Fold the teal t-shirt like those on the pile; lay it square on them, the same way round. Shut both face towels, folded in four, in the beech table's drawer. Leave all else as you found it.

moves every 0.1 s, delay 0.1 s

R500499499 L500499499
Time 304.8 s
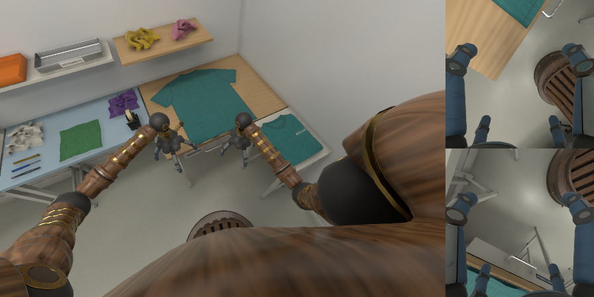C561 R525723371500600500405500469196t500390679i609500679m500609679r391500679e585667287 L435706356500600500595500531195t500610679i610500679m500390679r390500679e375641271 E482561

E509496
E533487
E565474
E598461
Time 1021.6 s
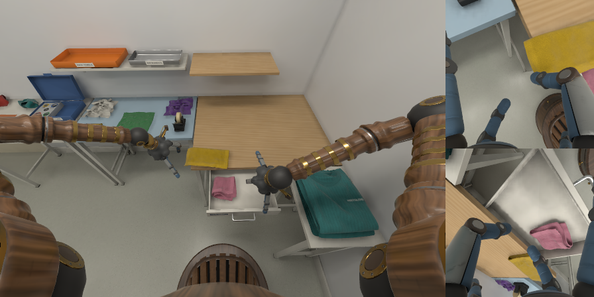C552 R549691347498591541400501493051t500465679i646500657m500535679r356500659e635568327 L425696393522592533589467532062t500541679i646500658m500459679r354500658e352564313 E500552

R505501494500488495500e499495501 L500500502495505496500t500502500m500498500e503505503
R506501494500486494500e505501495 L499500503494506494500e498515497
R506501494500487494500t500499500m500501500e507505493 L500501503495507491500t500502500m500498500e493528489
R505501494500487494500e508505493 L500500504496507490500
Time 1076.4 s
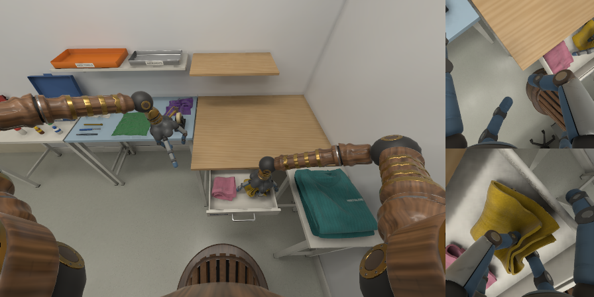C552 R553733353500600501499501400004t500490679i616500677m501513681r384500677e631599323 L439666388525597504595474519050t500535679i646500657m499465679r354500657e354562314 E500552

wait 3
R501501499
hold
R501500498t500521486i508500497m499466475r493500497
Rt500508495i516500491m499484490r480500489
R500501498t500498499i522500487m499498497r478500486
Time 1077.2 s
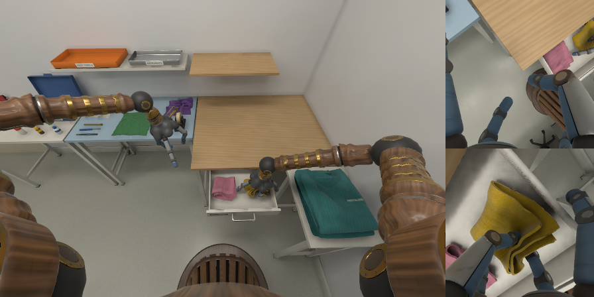C552 R553733353500600501499501400004t500490679i617500676m501514681r383500676e631599323 L439666388525597504595474519050t500535679i646500657m499465679r354500657e354562314 E500552

R500501498t500497500i520500487m499499498r477500484
R500500498t500495500i513500491m499500497
Rt500496500i510500492
R501500498t500495500m499499497
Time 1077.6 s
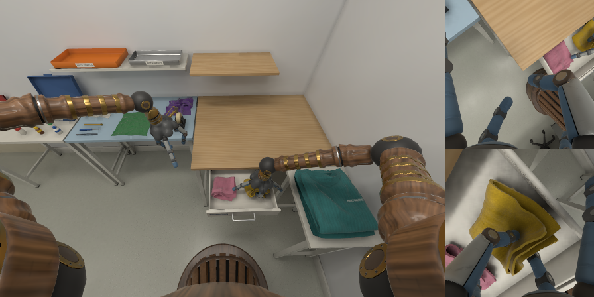C552 R553733353500600501499501400011t500487679i639500663m501517681r359500662e631600323 L439666388525597504595474519050t500535679i646500657m499465679r354500657e353561314 E500552

R501500497t500495500m499500497
Rt500494500m499502498
R500499498t500493501m500504499
R500499498t500493501m500506500
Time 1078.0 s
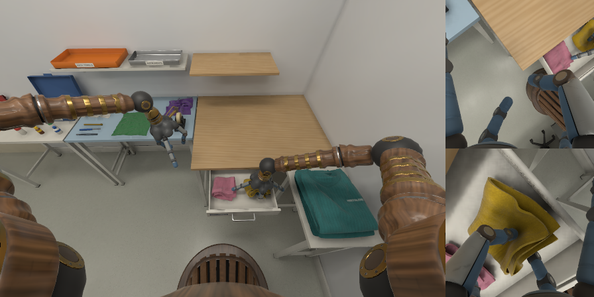C552 R553733352500600501499501400018t500481678i646500658m500518677r354500658e631600322 L439666388525597504595474519050t500535679i646500657m499465679r354500657e353561314 E500552

R500500498t500492500m500507500
R500500498t500493500m500505501
R500499497t500492500m500505502
hold
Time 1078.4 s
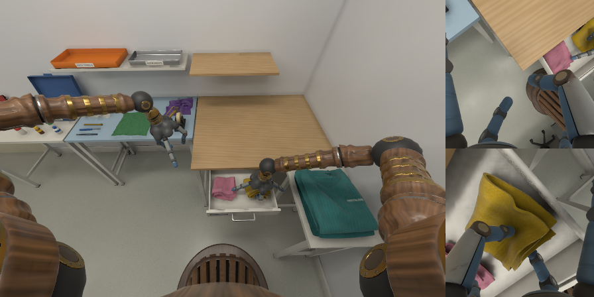C552 R553733351500600501499501400033t500472678i646500658m500525677r354500658e631600322 L439666388525597504595474519050t500535679i646500657m499465679r354500657e353561314 E500552

R501500498t500494500m500505501
R501500498t500500501
Rt500499500m500505500
R500499498m500504500
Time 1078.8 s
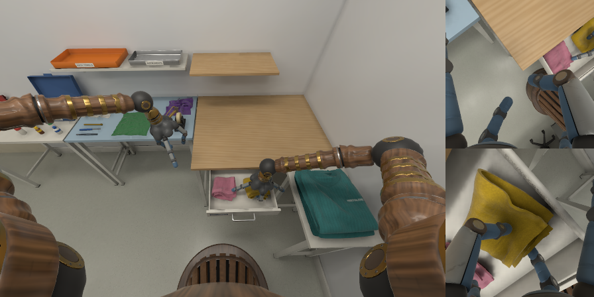C552 R553733351500600501499501400044t500466679i646500658m500529679r354500658e632600322 L439666388525597504595474519050t500535679i646500657m499465679r354500657e353561314 E500552

Rm500504500
R500500498t500497500m500505500
R500500498t500498500m500503500
Rt500495500m500506500
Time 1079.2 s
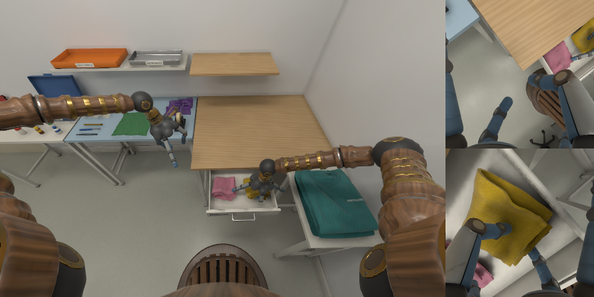C552 R553733350500600501499501400049t500465679i646500658m500534679r354500658e632600322 L439666388525597504595474519050t500535679i646500657m499465679r354500657e353561314 E500552

R500499498t500495500
hold
Rt500497501
R501500499t500497501m500503500
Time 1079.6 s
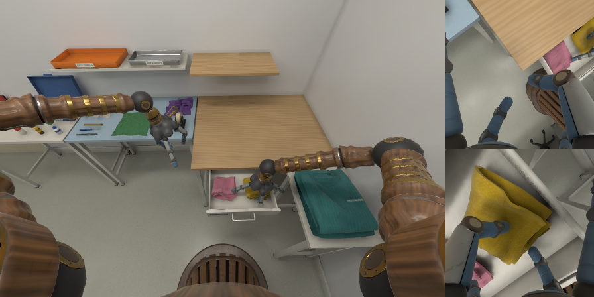C552 R552733350500600501499501400060t500460678i646500658m500539679r354500658e632600322 L439666388525597504595474519050t500535679i646500657m499465679r354500657e353561314 E500552

R501500498t500498500
Rt500498500
Rt500498500m500502500
Rt500497500m500503500
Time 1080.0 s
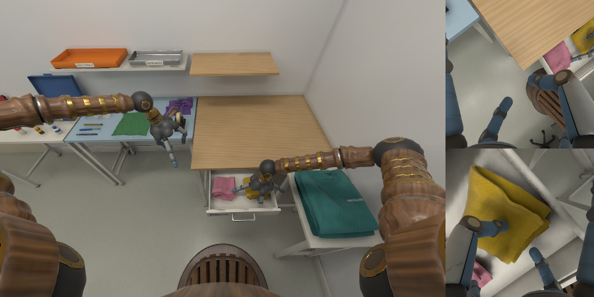C552 R553733349500600501499501400065t500458679i646500658m500542679r354500658e632600322 L439666388525597504595474519050t500535679i646500657m499465679r354500657e353561314 E500552

Rt500497500
R500499499t500497500
hold
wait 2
R500492499
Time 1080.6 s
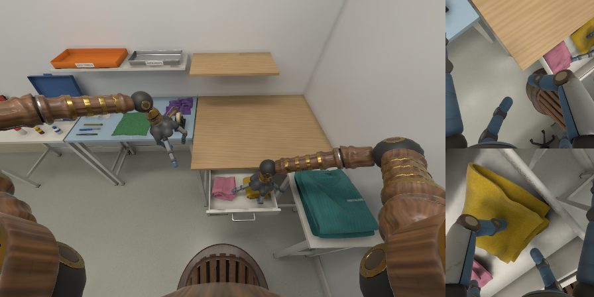C552 R553733349500600501499501400071t500454679i646500658m500545679r354500658e632600322 L439666388525597504595474519050t500535679i646500657m499465679r354500657e353561314 E500552

R500484499
R500480499t500501500
R500480499
R500479499
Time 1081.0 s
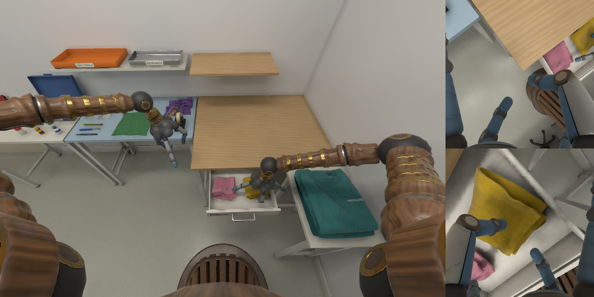C552 R553726349500600501499501400071t500455679i646500657m500545679r354500658e633596322 L439666388525597504595474519050t500535679i646500657m499465679r354500657e353561314 E500552

R500478499t500502500m500498500
R500477497t500503499i499500501m500495498r501500500
R499477495t500502500i501500500m500497500r500500499
R497476491501500499500m500497499r500500499
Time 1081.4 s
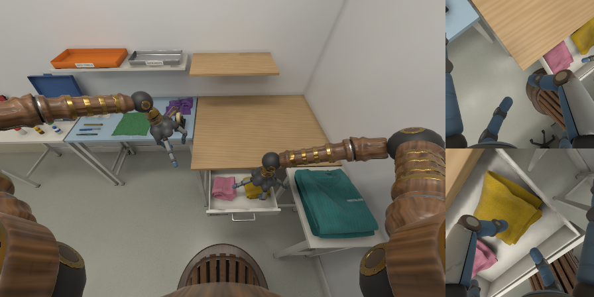C552 R552717349500600501499501400066t500457678i646500658m500542678r355500659e636590322 L439666388525597504595474519050t500535679i646500657m499465679r354500657e353562314 E500552

R494476485t500508497i496500504m500489496r503500503
R493482481501500500500t500501500i499500501m500499500r499500500
R492488481501500500500t500503501m500498501
R491493479501500500500t500500502m500501503
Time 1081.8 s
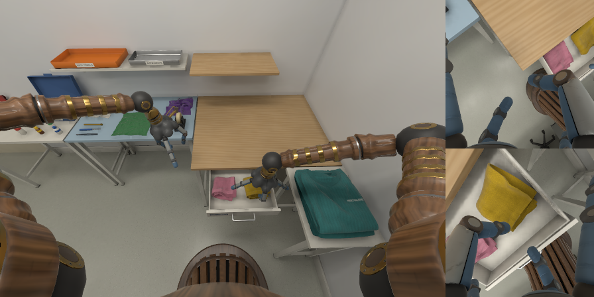C552 R550708343500600503499503400056t500461677i644500660m500537677r355500658e638585321 L439666388525597504595474519050t500535679i646500657m499465679r354500657e354562314 E500552

R489495477t500505501m500498501
R488496474501500500500t500505500m500496500
R486497472t500505500m500495500
R486498471t500505500m500495500
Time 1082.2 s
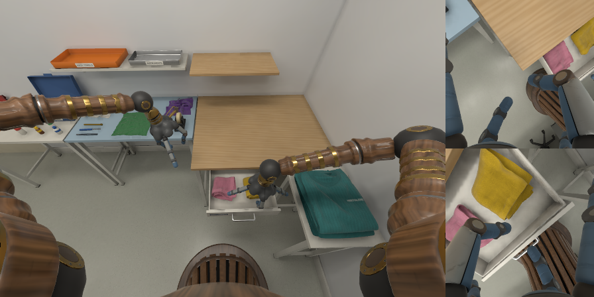C552 R545706332500600505499505400051t500465679i646500658m500536679r354500658e637588321 L439666388525597504595474519050t500535679i646500657m499465679r354500657e353562314 E500552

R486498472501500500500t500505500m500495500
R487498473t500505500m500495500
R488499472t500505500m500495500
R489500473501499500500t500505500m500495500
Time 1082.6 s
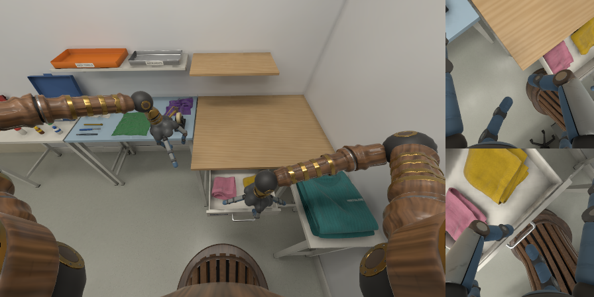C552 R539705321500600506499506400039t500471679i646500658m500530679r354500658e635594322 L439666388525597504595474519050t500535679i646500657m499465679r354500657e354562314 E500552

R490501475t500505500m500495500
R492502476t500505500m500495500
R492505478t500505498m500493497r501500501
R492507478t500513493i497500503m500482490r504500503
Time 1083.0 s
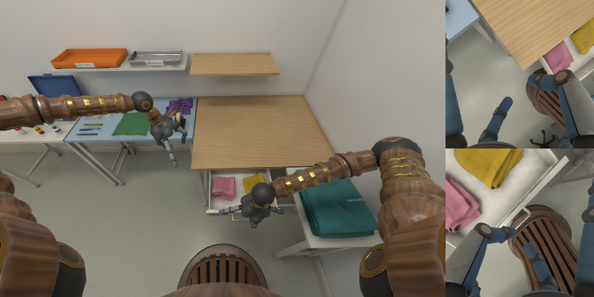C552 R534706310500600507500507400028t500477679i646500658m500524679r354500658e631600322 L439666388525597504595474519050t500535679i646500657m499465679r354500657e354562314 E500552

R493508479501500500500t500503500i500500499m500496500r500500499
R494508481t500502499i499500500m500497499r500500499
R494508481t500504498i497500503m500493497r505500504
R495508483t500499502i502500498m500502503r498500499
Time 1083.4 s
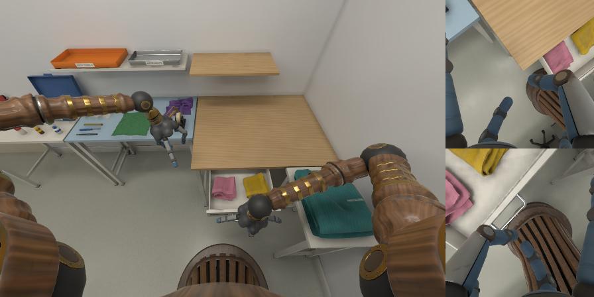C552 R531709302500600508500508400014t500483677i644500659m500516676r356500658e627608322 L439666388525597504595474519050t500535679i646500657m499465679r354500657e354562314 E500552

R496508484t500501500i500500501m500497499r500500501
R498504491t500508496i495500504m500488493r504500503
R500501496t500499501i502500499m500501501r499500499
Rt500504498i497500502m500494497r501500500
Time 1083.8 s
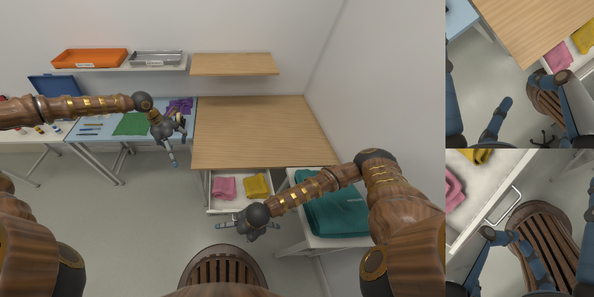C552 R530712297500600508500508400000t500489674i642500661m500508672r359500662e624613321 L439666388525597504595474519050t500535679i646500657m499465679r354500657e354562314 E500552

Rt500493505i504500496m500511507r495500496
Rt500500501i501500499m500502501r499500499
Rt500495503i504500497m500508505r497500498
R500502499e501503497
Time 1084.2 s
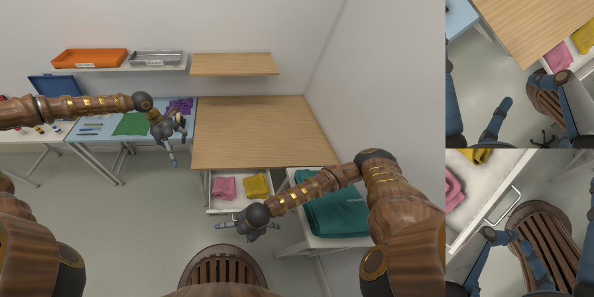C552 R530712297500600508500508400008t500485677i644500659m500513676r355500659e624613321 L439666388525597504595474519050t500535679i646500657m499465679r354500657e354562314 E500552

R500507499501500500500
R501511499
R501513500
R500514499
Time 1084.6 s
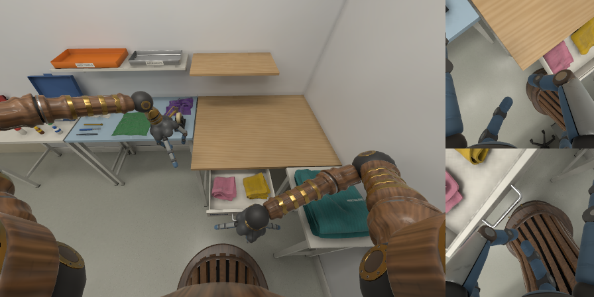C552 R530716297500600509500509400015t500483679i646500658m500517679r354500657e624615320 L439666388525597504595474519050t500535679i646500657m499465679r354500657e354562314 E500552

R500515498
R501516499
R501516500501501500500
R501517499
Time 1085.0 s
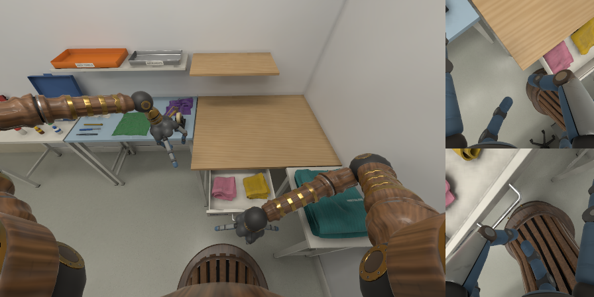C552 R530723297500600509499509400015t500483679i646500658m500517679r354500657e623618319 L439666388525597504595474519050t500535679i646500657m499465679r354500657e354562314 E500552

R500519499
R500519500501500500500e498509495
R501517501e499508495
R501514502502500501500e500507495
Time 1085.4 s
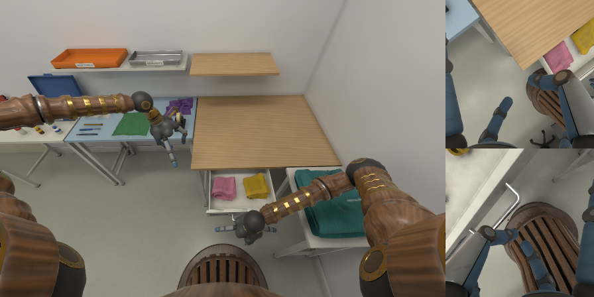C552 R530731297501600510499510400015t500483679i646500658m500517679r354500657e621622318 L439666388525597504595474519050t500535679i646500657m499465679r354500657e354562314 E500552

R501511503e501506494
R500507505502500500500e501505495
R500503509503500500500e499502499
R500501508503500500500e499500501
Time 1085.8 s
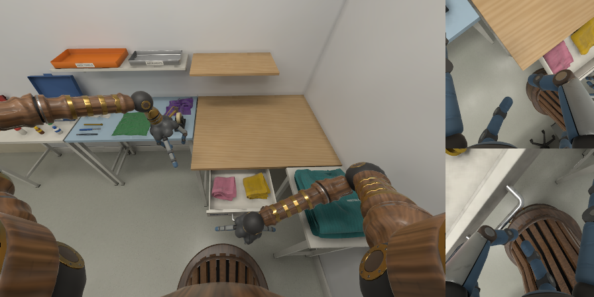C552 R530736299500599512499512401015t500483679i646500658m500517679r354500657e621625315 L439666388525597504595474519050t500535679i646500657m499465679r354500657e354561315 E500552

R500500504e500499501
hold
Rt500499501
Rt500498501
R501500502
R501500506501500500500t500498501
